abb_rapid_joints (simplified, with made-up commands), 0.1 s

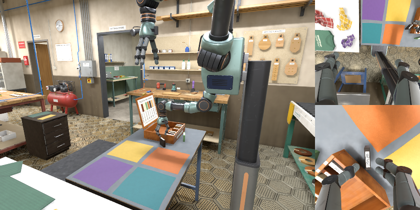R joints 12 -6 77 -6 -89 -52, 482 -191 900, 0 0 -100, 60 80 0, 37, tips 0 -28 145, 12 27 147, -12 26 147. L joints 19 145 127 -33 78 -70, 314 328 1462, 0 0 -100, 0 -100 0, 126, tips 0 75 145, 12 -74 147, -12 -74 147. Torso joints 928. Base. Camera -45 986 1458, 42 -87 -24, -90 -44 0
T_ROB_R: MoveAbsJ [12.2,-6.2,76.5,-5.9,-88.7,-51.5], v10, fine, tool0;
T_ROB_R: g_MoveTo 37.0;
T_ROB_R: Set_thumb [0.0,-27.5,145.1];
T_ROB_R: Set_index [11.5,26.8,146.7];
T_ROB_R: Set_middle [-11.5,26.4,146.9];
T_ROB_L: MoveAbsJ [19.1,145.2,126.7,-33.4,78.4,-69.6], v10, fine, tool0;
T_ROB_L: g_MoveTo 126.1;
T_ROB_L: Set_thumb [0.0,75.1,145.4];
T_ROB_L: Set_index [11.5,-74.1,146.5];
T_ROB_L: Set_middle [-11.5,-74.1,146.5];
Set_torso [928.0];
Set_base [0.0,0.0,0.0];

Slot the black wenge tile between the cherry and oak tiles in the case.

T_ROB_R: MoveAbsJ [12.3,-6.0,76.2,-5.7,-88.5,-51.6], v20, fine, tool0;
T_ROB_R: Set_thumb [0.0,-27.6,145.0];
T_ROB_R: Set_index [11.5,26.6,146.8];
T_ROB_R: Set_middle [-11.5,26.7,146.4];
T_ROB_L: MoveAbsJ [19.0,145.3,126.7,-33.3,78.3,-69.7], v10, fine, tool0;
Set_base [-0.1,0.0,0.0];
